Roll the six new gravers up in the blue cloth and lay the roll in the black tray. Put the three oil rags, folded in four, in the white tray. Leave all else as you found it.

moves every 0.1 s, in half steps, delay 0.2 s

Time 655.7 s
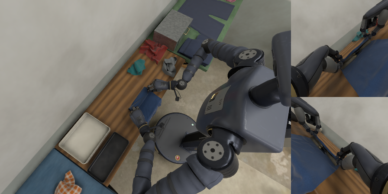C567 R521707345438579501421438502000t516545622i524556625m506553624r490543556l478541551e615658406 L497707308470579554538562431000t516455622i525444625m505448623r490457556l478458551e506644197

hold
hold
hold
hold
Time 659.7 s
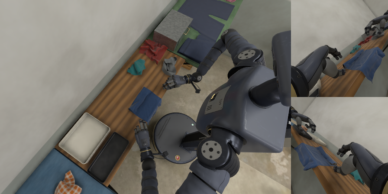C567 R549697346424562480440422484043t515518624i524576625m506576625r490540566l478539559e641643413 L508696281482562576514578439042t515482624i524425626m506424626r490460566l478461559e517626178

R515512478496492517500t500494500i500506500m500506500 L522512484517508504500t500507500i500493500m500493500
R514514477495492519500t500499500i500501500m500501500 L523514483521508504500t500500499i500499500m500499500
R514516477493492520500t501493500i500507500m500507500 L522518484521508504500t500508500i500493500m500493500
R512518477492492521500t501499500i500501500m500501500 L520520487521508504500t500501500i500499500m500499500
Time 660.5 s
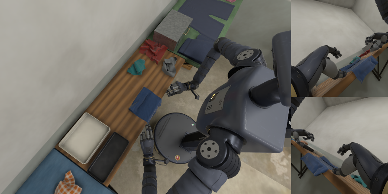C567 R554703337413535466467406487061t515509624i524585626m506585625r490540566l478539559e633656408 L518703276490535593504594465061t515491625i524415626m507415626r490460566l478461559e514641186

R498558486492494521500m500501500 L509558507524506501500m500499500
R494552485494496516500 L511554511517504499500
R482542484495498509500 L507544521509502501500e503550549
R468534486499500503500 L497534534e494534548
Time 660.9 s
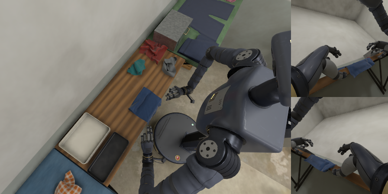C567 R554714333410519460483402492064t515508624i524586626m506586625r490540566l478539559e625669398 L520714277494518598502598482064t515492624i524414626m507414626r490460566l478461559e515658198

R456522488 L491522545e492522543
R449512487 L490512552e492516536
R449504483 L492504551
R445502484l500500501 L491502554
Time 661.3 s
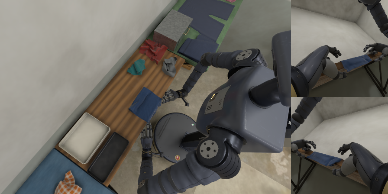C567 R546719330410517460485401492064t515508624i524586626m506586625r490540566l479539559e618674392 L519719286494517598501599484064t515493624i524414626m507414626r490460566l479461559e514664207

R449502493 L486502548
R461506506l499500502 L481506532
Ll499500503
Rl499500503 L480506524
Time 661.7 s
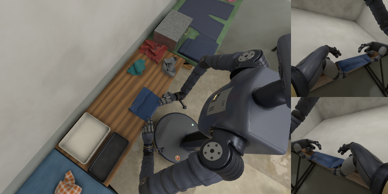C567 R542718326409517463486401491064t515507624i524586626m506586625r490540565l481539557e616675390 L520718291491517598500599483064t515493624i524414626m507414626r490460565l480461557e514665209

Rl498500504
R475508508495496498500 L486508517500504496500
R489510505495500498500 L495508509500500496500l498501504
R496510502497502497500l498500504 L502508504500498496500l498501504
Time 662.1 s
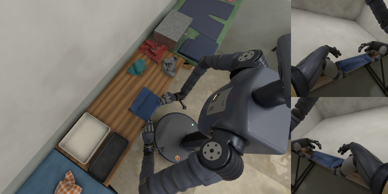C567 R542719326408517465485401491064t515507624i524586626m506586625r490540566l480539558e616676389 L520718291488517598500599483064t515493624i524414626m507414626r490460566l481460558e514665209

R502508499497506497500l498499503 L504508498500494496500l498501503
R504506498496510500500l498499502 L506506498500488496500l498501502
R503502497496514500500l498499501 L504504500501486497500
R501500497497516499500l499500499 L504502500502484499500l500500499
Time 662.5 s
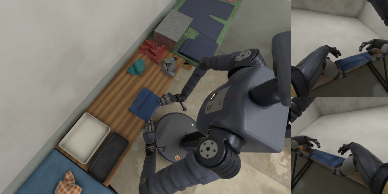C567 R542720326406517472484401494064t515507624i524586626m506586625r490540566l478539562e619678387 L521720291481518597503598483064t515493624i524414626m507414626r490460566l478461562e516666208

R502500495500518500500l501500498 L504500498500480500500l501500498
R498500496500520500500 L503500501500480500500
R496500500500522500500l501500498 L500500504500480500500
R490498502500520500500 L496500511500480500500
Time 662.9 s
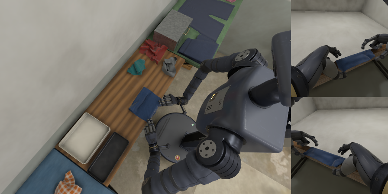C567 R542720325403517485483402497064t515507624i524586626m506586625r490540566l478539561e621681383 L521720291467517593505599484064t515493624i524414626m507414626r490460566l478461561e519669207

R485498504500516500500 L489498515500482500500
R485492506500512500500 L490492513500488500500
R490482502 L492482508
R496482500 L497482503
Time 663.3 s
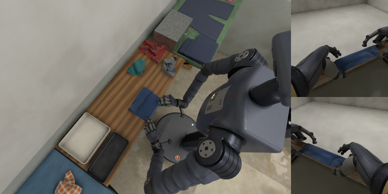C567 R539719327402517498483402499064t515507624i524586626m506586625r490540566l478539560e622683379 L519719293456517588508599485064t515493624i524414626m507414626r490460566l478461560e522671207

hold
hold
hold
L502504506500494500500
L507508510500488500500
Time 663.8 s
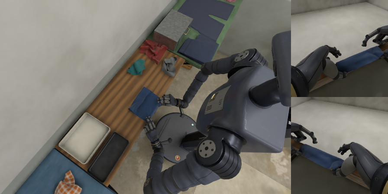C567 R539717327402517498483402499064t515507624i524586626m506586625r490540566l478539560e622682381 L518717294456517588507599484064t515493624i524414626m507414626r490460566l478461560e521669206

R500498500 L508506514500488500500
L508502514500490500500
R500496500 L506500515500490500500
R500496500 L504498515500492500500
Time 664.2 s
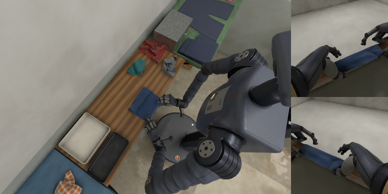C567 R539717327402517498483401499064t515507624i524586626m506586625r490540566l478539560e622682381 L519718296449517584509599485064t515493624i524414626m507414626r490460566l478461560e523673208

R500496500 L505492511
R500496500 L502490504
R500494500 L500488500
R500494500 L499484498
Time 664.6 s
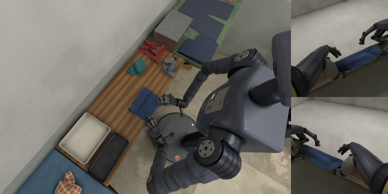C567 R539716327402517498483402499064t515507624i524586626m506586625r490540566l478539560e622682381 L520717298445517582509599486064t515493624i524414626m507414626r490460566l478461560e524674209

R502494499 L502488495500502500500
R506494499500498500500 L502492490500506500500
R508494499500496500500 L503494486500508500500
R509492496500496500500 L504494485500510500500
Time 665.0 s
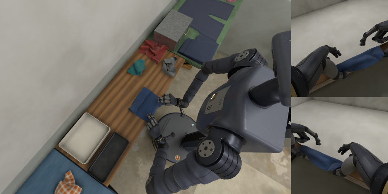C567 R539714327402517498483402499065t515507624i524586626m506586625r490540566l478539560e623682382 L521714298446517583509598485066t515494624i524414626m507414626r490460566l478461560e523672207

R510490498500496500500 L503490488500512500500t499496500
R507490501500494500500 L502488488500512500500t499496500
R505488502500494500500 L500490489502510499500t499497500
R506488504500494500500 L499488492500510500500t500499500
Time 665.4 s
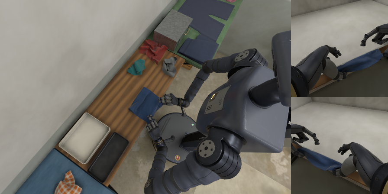C567 R541713326402517495483402498065t515507624i524586626m506586625r490540566l478539560e624680385 L521712295453518587508598484064t515493624i524414626m507414626r490460566l478461560e521668204

R506488504500494500500 L499486494500508500500t500501500
R505486502500494500500 L501486493500508500500
R507486501 L501486493500508500500
R509484501499498503500 L501484493500508500500
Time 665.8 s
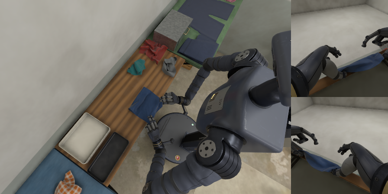C567 R542710327402518490482402498065t515507624i524586626m506586625r490540566l478539560e625678388 L522710293459517590507598484063t515492624i524414626m507414626r490460566l478461560e519664202

R507486501499498503500 L502486495500506500500
R504490500500498500500 L503490497500504500500
L502494499
L500498500500502500500
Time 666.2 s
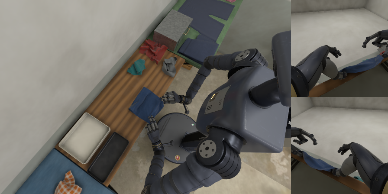C567 R544707327402517489483401498065t515507624i524586626m506586625r490540566l478539560e626676390 L522707292464518592506598484064t515492624i524414626m507414626r490460566l478461560e517661200

hold
R500498500
hold
hold
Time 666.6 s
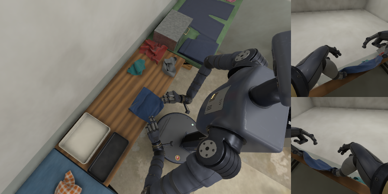C567 R544707327402517488483401498065t515507624i524586626m506586625r490540566l478539560e626676390 L522706292465518592506598483064t515493624i524414626m507414626r490460566l478461560e517661199

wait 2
R499502498t500502500m500499500 Lt501498500i500499500m500501500l500500499
R501504497t500508500i500497500m500496500r500500499l501500499 L502502499t501493500i500502500m500503499r500500499
R501504497t500505500i500496500m500495500r500500501l501500500 L502506499t500496500m500504500r500500501
R500506496t500505500i500496500m500495500r500500501 L501506497t500495500i500503500m500505500
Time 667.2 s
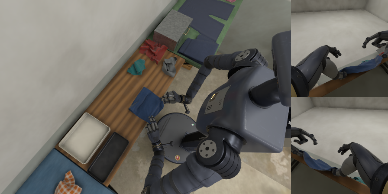C567 R544707327402517488483401498061t515509624i524586626m506585625r490540566l479539560e626676390 L522706292465518592506598484061t515490624i524414626m507415625r490460566l478461560e517661200

R500506496t500503500i500495500m500495500 L501504497t500497500i500504499m500505500r500500501e496502506
R501506497t500504500i500495500m500495500 L502506499t500496500i500504500m500505500
R501506497t500504500i500495500m500495500 L500506500t500496500i500505500m500505500
R501506497t500504500i500495500m500495500 L501506497t500496500i500505500m500505500
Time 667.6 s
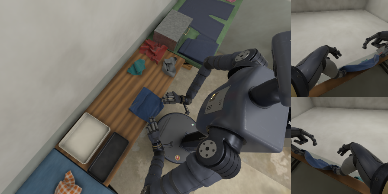C567 R544708326402517488483401498049t515515624i524580626m506579625r490540567l479539560e626677389 L523708291465517592506598484051t515485624i524419625m506421625r490460566l478461560e517662201

R501504497t500504500i500495500m500496500 L501504497t500496500i500505500m500504500
R501504497t500504500i500495500m500495500 L502504499t500496500i500505500m500505500
R501506497t500504500i500495500 L502504499t500496500i500505500m500504500
R501506497t500504500i500494500m500495500 L502504499t500496500i500505500m500505500
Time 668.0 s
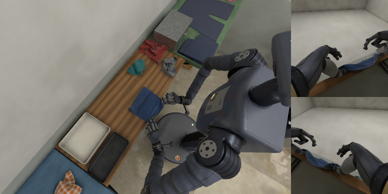C567 R544709325402517488483401498039t515520624i524574626m506573625r490540567l479539560e625678388 L523709291465518592506598484040t515481624i524425626m506427625r490460566l478461560e517663201

R502504499t499504500 L502506499t500496500i500505500m500504500
R502504499t499504500i500495500m500495500 L501506497t500496500i500505500m500505500
R502506499t500505500 L501506497t500496500i500505500m500504500
R502506499t500505500i500495500m500495500 Lt500496500i500505500m500505500
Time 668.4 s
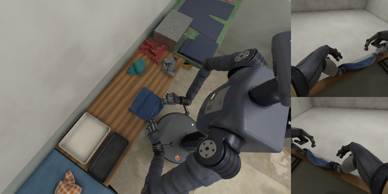C567 R544710325402517488483401497029t515524625i524567626m506568625r490540567l479539560e625678387 L523710291465518592506598484029t515476624i524431626m506432625r490460566l478461560e518663201

R503504501t500505500 L502504499t500496500i500505500
R503504501t500503499m500498499r500500499 L502506499t500496500i500506500m500505500
R503506501t501509497i499495498m500495498r500500498l500500498 L500506500t499495500
Rt500504500i500494500m500495500r500500499l499500500 L499504498t499495500i500506500m500505500
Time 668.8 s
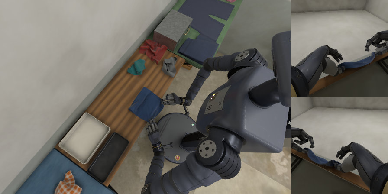C567 R545711325402517488483401498018t515530624i524563626m506563625r490540566l479539560e625679387 L524711290465518592506598484019t516472624i524437626m506438625r490460566l478461560e518664202

R500504500m500497501l500500501 L499504498t500495500
R500504500m500497501r500500501l500500501 L502504499t500495500i500506500m500505500
R500504500t500503500i500494500m500496500 L502504499t500495500i500506500m500505500
Rt500504500i500494500m500495500 Lt500495500i500506500m500505500
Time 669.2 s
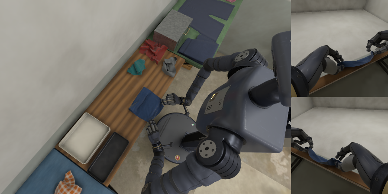C567 R545712325402517488483401498009t515534624i524557626m506558625r490540566l479539560e625679386 L523712290465518592506598484007t515466625i524444626m506443625r490460566l478461560e518664202

Rt500505500i500494500m500495500 Lt500495500i500507499m500505500
Rt500504500i500494499m500495500 Lt500495500i500506499m500505500
Rt500504500i500494498m500495500 Lt500494500m500506500
Rt500505500m500495500 Lt500492499i499503499
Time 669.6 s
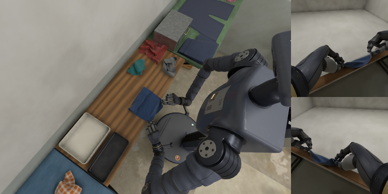C567 R545713325402517488483401498000t515538624i524551626m506552626r490540566l479539560e625679386 L524712290465518592506598484000t515462625i525450626m507448626r490460566l478461560e518665202

Rt500506500i499497499m500495500 Lt501493498i499502499m499503498
Rt500507499m500496499 Lt501485495i497506498m499508496r500500498l501499499
Rt501512496i498496498m500494496r500500499l500500499 Lt502477491i496510496m498512493r500500497l501499497
Rt502521492i496491496m499489494r500500497l501500497 Lt503474489i496512495m498514492r500500497
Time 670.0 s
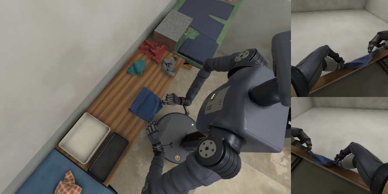C567 R545713325402517488483401498000t515538626i525549625m506550627r490540566l479539560e625679386 L524712290465518592506598484000t515461626i524451625m506449627r490460566l478461559e518665202

Rt503527489i496488495m498486492 Lr500500497l501500497
Ri496488495r500500497l501501497 Lr500500497
Rt502526489r500500497l501500497 Lm498512493r500500497l500500498
Rr500500497l500500498 Lt502474489r500500497l500500498
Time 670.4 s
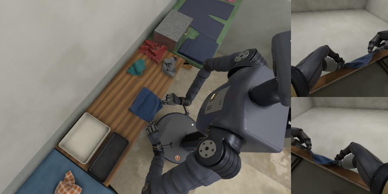C567 R545713325402517488483401498000t515539625i526547625m507550627r490540563l479539557e625679386 L524712290465518592506598484000t516460625i525452625m508451626r490460562l479461556e518665202

Rr500500497l500500498 Ll500500498
Rr500500497l500500498 Lr500499497l500499498
R499492503500500496500l500501498 L496490502497500499500l500499498
R496476506501500491500r500501498l500501498 L493476503492500497500
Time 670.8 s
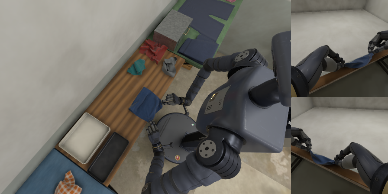C567 R545713325402517488483401498000t515539625i525548625m507550627r490540559l479540554e625679386 L524712290465518592506598484000t515460625i525452625m506451626r490460559l479460553e518665202

R491464510503500486500 L487466506485500496500r500499498l500499499
R488458514503500481500l500501499 L484458509482500494500l500499499
R487456514502500480500r499501499l500501499e511464541 L484456509482500493500
R485456515502500480500 L482456510482500493500r499498499
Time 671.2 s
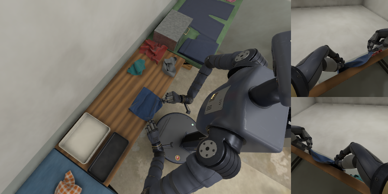C567 R543706327405528489473404496000t515540625i526548625m507550627r491541557l478541552e628674393 L521706291466528590510596474000t515460625i525452625m506451626r490459557l478459551e515656196

R485460515502502480500r499501499 L481460511482498493500
R482462514502504480500r500502499 L481462512480498493500
R480462515502504480500 L480462513479496492500
R479464518501504478500 L478464514479496492500
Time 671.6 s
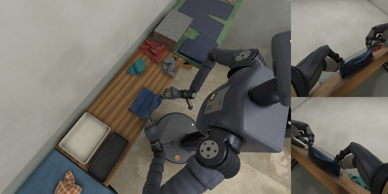C567 R540698330410543491457410495000t515540625i526548625m507550627r490542556l478542551e631667400 L517697294467543584516590460000t515460625i525452625m506451626r490457556l478458551e513645190

R479468518501504478500 L476468515479496492500
R477470517501504478500 L475470517481496491500
R473472518499504478500 L473472518481496491500
R470472522498504479500 L469472520481496491500
